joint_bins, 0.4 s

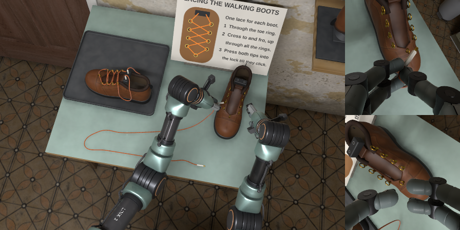R joints 53 -14 85 -1 -108 144, 685 -98 965, 48 21 -85, -59 -64 -49, 8, tips 0 -13 129, 12 12 131, -12 12 130. L joints 61 -12 71 16 -108 84, 689 45 974, 31 -41 -85, -44 -86 26, 0, tips 0 5 147, 12 -6 148, -12 -4 148. Torso joints 566. Base. Camera 168 34 2144, 35 11 -93, 32 -95 1

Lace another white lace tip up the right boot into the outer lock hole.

126 127 129 127 130 127 16 128 128 128 128 128 128 128 128 128 126 128 128 128 129 127 0 128 128 128 128 128 128 128 128 128 99 128 128 128
